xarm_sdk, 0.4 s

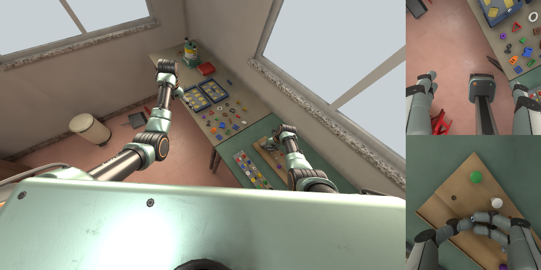R 481 -406 11, 0 0 -100, -5 -100 0, 0, tips 0 -10 129, 12 8 130, -12 7 130. L 598 165 261, 0 0 -100, 0 -100 0, 126, tips 0 75 145, 12 -74 147, -12 -74 147. Base. Camera 118 2 852, 47 2 -88, 5 -100 0
right.set_servo_cartesian([481.0, -405.6, 10.7, -179.9, -0.2, -3.1])
right.set_gripper_position(2)
right.move_thumb(0.0, -10.1, 129.4)
right.move_index(11.5, 8.1, 130.4)
right.move_middle(-11.5, 6.5, 130.3)
left.set_servo_cartesian([598.4, 164.7, 261.4, -180.0, 0.1, 0.0])
left.set_gripper_position(850)
left.move_thumb(0.0, 75.1, 145.4)
left.move_index(11.5, -74.1, 146.5)
left.move_middle(-11.5, -74.1, 146.5)
base.move(0.0, 0.0, 0.0)

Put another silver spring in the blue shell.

right.set_servo_cartesian([481.1, -405.3, 14.0, -179.9, -0.1, -3.1])
right.set_gripper_position(10)
right.move_thumb(0.0, -10.8, 129.5)
right.move_index(11.5, 8.0, 129.7)
right.move_middle(-11.5, 6.4, 130.1)
left.set_servo_cartesian([598.7, 164.7, 261.3, -180.0, 0.1, 0.0])
base.move(-0.1, -0.3, 0.0)
